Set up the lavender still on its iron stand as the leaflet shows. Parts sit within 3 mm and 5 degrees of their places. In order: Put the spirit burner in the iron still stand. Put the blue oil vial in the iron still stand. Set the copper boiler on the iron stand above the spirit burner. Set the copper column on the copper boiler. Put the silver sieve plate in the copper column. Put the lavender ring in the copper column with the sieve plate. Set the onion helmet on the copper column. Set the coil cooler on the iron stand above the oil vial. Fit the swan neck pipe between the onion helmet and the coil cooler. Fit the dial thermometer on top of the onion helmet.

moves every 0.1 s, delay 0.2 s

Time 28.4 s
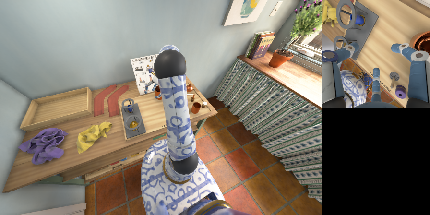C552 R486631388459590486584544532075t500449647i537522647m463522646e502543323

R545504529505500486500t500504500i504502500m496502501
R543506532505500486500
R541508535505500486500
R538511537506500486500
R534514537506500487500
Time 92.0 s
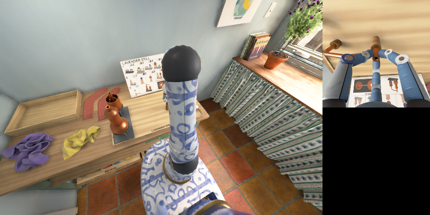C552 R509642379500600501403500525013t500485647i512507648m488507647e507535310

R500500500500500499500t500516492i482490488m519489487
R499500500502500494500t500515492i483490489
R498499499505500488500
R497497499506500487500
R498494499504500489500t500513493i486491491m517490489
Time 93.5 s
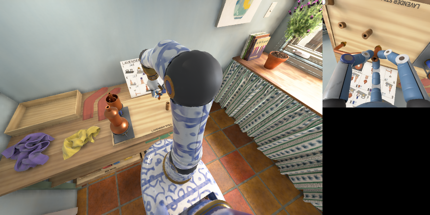C552 R488614366515598515402517490010t500485647i510505645m489506646e510527286

R460472475500477500500
R460472474500477500500
R459472473499476500500
R460473473499476500500
R460474474500476500500
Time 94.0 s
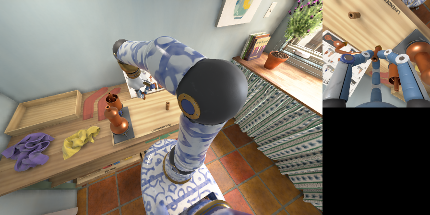C552 R466599353508598519415517450010t500485647i511505645m489506646e513526279

R459474473500476501500
R458474473500476501500
R459475474500476500500
R460477475500476500500
R462480476499478501500
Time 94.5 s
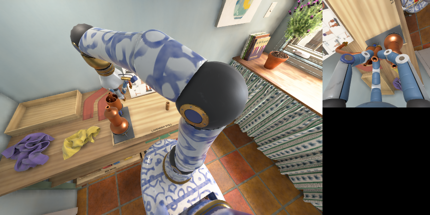C552 R442584337498598521449517416010t500485647i511505645m489506646e511527278

R471489481499485501500t499516491i485492492m518488488
R481498487500493501500
R490501494
hold
R500500500500500500500
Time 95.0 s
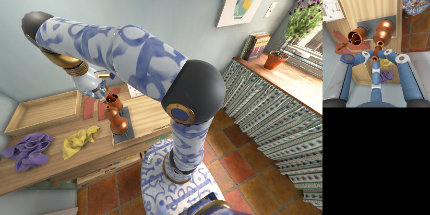C552 R430580330494598520465516408010t500486646i511506646m489506646e506527280

R501500500
hold
R501505501
R501511501499501501500
R500515501
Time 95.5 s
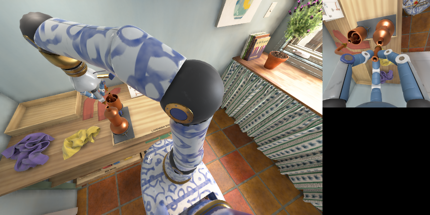C552 R430582330494598520465516408010t500486646i511506646m489506646e506527280

R500517501
R500516500
R501512500
R501507500
hold
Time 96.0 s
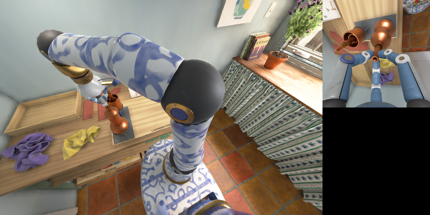C552 R430590330494598519464515408010t500486646i511506646m489506646e506527280

R500500500
hold
Rt499513493i489494494m513490491
Rt500504498i496498498m505497497
Rt500499500i501500500m499500500
Rt500499500i501501500m499501500
Rt500499500i501501500m499501500
Rt500498500i502501500m498501500
Rt500495500i505503500m494503500
R500500500499500500500t500489500i511506500m490506500
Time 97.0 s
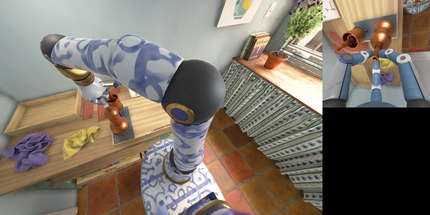C552 R430590330493598519464515408016t500483647i513507646m487507647e506527280

Rt500486500i513508501m487508500
Rt500490500
hold
hold
R500498500
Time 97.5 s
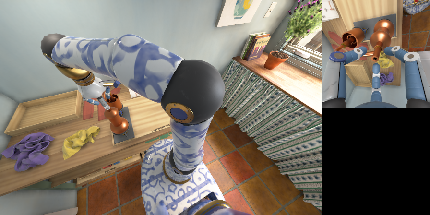C552 R430590330493598518464514408046t500468647i526515647m473515647e506527280

R503486501
R508476503500501500500
R525480509500505500500
R541492514499509501500
R549503517499512501500
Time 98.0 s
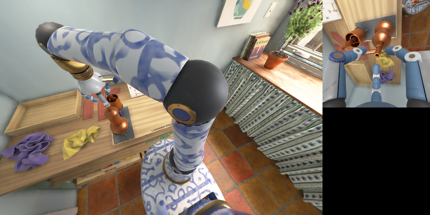C552 R438583333494598518460514409047t500468647i527515647m472516647e509527279

R550511518499514501500
R549516518498515501500
R549518518498515501500
R548520517499515500500
R548521517499515500500
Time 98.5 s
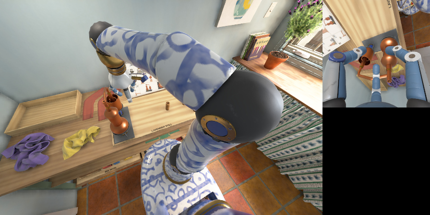C552 R461589341495599516440510421047t500468647i527515647m472516647e520526272

R548522517498514501500e511502496
R546523517498514501500
R546524517498514500500
R546524517498514500500
R546524516498514500500
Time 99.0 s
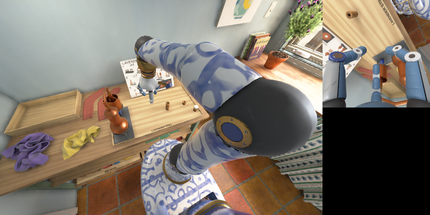C552 R487602350497599514421506439047t500468647i527515647m472516647e525527269

R546524516498514500500
R545525517498513500500
R545526517498513500500
R545527517498514499500
R546527517498514499500
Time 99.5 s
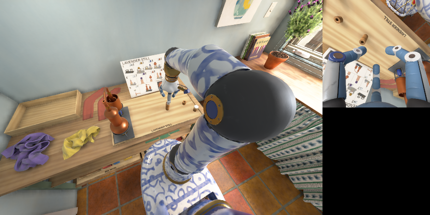C552 R514617359498600509407502463047t500468647i527515647m472516647e521526275

R545527517498513500500
R545528517498513500500
R545529517498514500500
R544529517497514499500
R544529516497513499500
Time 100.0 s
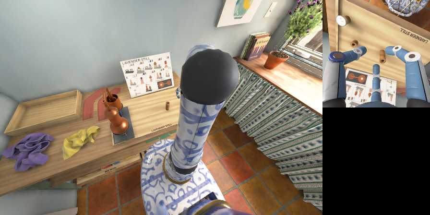C553 R538632367499600504401500487047t500468647i527515647m472516647e514529295

R543530516498512500500
R541530516498512500500
R538530515498510499500
R529526511499506499500
R520521507
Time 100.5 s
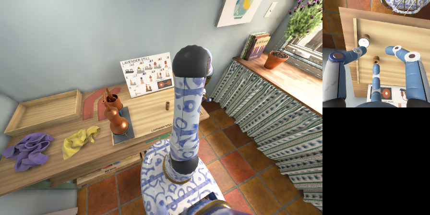C553 R558646373500600499400500507047t500468647i527515647m472516647e516539319

R509511504
R503504502
hold
hold
hold
hold
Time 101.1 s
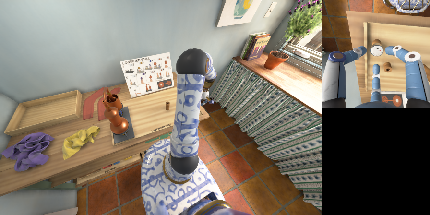C552 R564651375500600500400500509047t500468647i527515647m472516647e519543325

R499499500
hold
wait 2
R500508499
R499517498500500501500e500507509
R500519499
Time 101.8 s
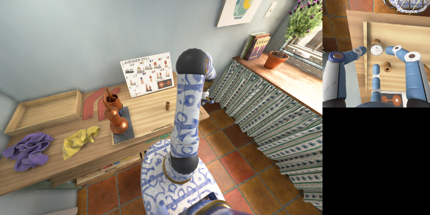C552 R563652375500600500400500509047t500468647i527515647m472516647e519543326

R500515500
R500509500
hold
hold
hold
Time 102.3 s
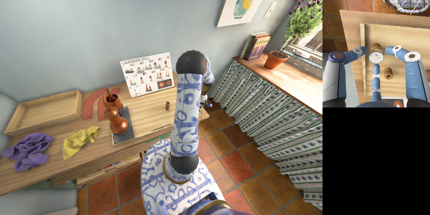C552 R563659375500600500400500509047t500468647i527515647m472516647e519546329

Rt500506500i495497500m505497500
hold
Rt500506500i495497500m505497500
Rt500506500i495497500m505497500
Rt500506500i495497500m505497500
Rt500506500i495497500m505497500
Rt500503499i497498499m502499499
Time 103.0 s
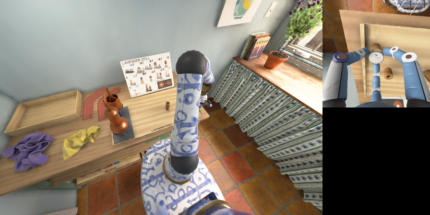C552 R563659375500600500400500509032t500476647i521512647m479512647e519546329

Rt500505497i493496496m506496497
Rt500509496i489494494m511494495
Rt500510496i488493494m512493495
R500494500m512493495
R500483500
